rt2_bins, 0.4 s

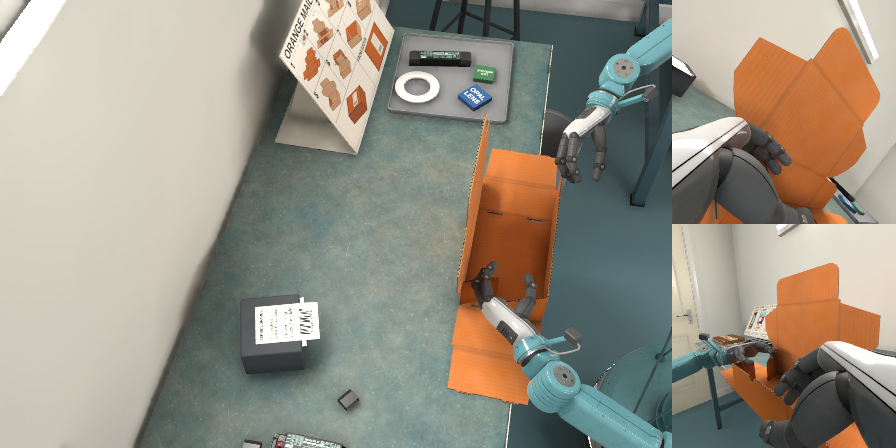R 390 -165 918, -22 75 -62, 84 47 26, 30, tips 15 24 124, 21 70 125, 4 70 125. L 508 75 890, -3 -100 -8, -99 4 -14, 51, tips 14 -13 124, 21 -80 125, 4 -80 125. Base. Camera 577 889 2114, 18 -57 -80, -97 -23 -5

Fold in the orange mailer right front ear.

0 128 128 128 128 127 128 170 128 128 128 128 128 128 128 128 128 128 128 128 128 128 128 167 137 113 129 128 134 128 131 132 128 128 128 128
